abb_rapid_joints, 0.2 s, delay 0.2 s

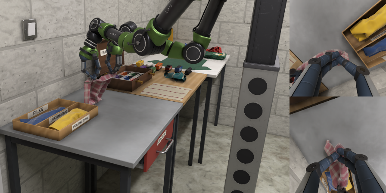R joints -6 10 99 -8 -67 -164, 604 -177 977, 6 6 -100, -99 16 -5, 0, tips 0 -6 146, 12 6 147, -12 6 147. L joints -27 35 64 -30 -89 -109, 632 -23 977, -11 -11 -99, 68 71 -16, 0, tips 0 5 145, 12 -4 146, -12 -4 147. Torso joints 739. Base. Camera -108 1220 1381, 33 -89 -33, -93 -37 5
T_ROB_R: MoveAbsJ [-5.6,10.2,99.3,-7.7,-66.9,-163.7], vmax, fine, tool0;
T_ROB_R: g_MoveTo 0.0;
T_ROB_R: Set_thumb [0.0,-6.3,145.6];
T_ROB_R: Set_index [11.5,5.9,147.0];
T_ROB_R: Set_middle [-11.5,5.7,146.6];
T_ROB_L: MoveAbsJ [-27.1,34.9,63.8,-29.6,-89.0,-108.8], vmax, fine, tool0;
T_ROB_L: g_MoveTo 0.0;
T_ROB_L: Set_thumb [0.0,5.3,144.7];
T_ROB_L: Set_index [11.5,-4.1,146.3];
T_ROB_L: Set_middle [-11.5,-4.1,146.8];
Set_torso [739.4];
Set_base [0.0,0.0,0.0];

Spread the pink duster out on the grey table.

T_ROB_R: MoveAbsJ [-5.7,10.3,99.2,-7.8,-66.9,-163.7], vmax, fine, tool0;
T_ROB_R: Set_thumb [0.0,10.4,136.7];
T_ROB_R: Set_index [11.5,-7.3,141.2];
T_ROB_R: Set_middle [-11.5,-7.0,140.4];
T_ROB_L: MoveAbsJ [-27.2,34.9,63.9,-29.6,-89.1,-108.8], vmax, fine, tool0;
T_ROB_L: Set_thumb [0.0,-9.1,137.3];
T_ROB_L: Set_index [11.5,6.5,140.6];
T_ROB_L: Set_middle [-11.5,8.3,140.0];
Set_torso [782.5];
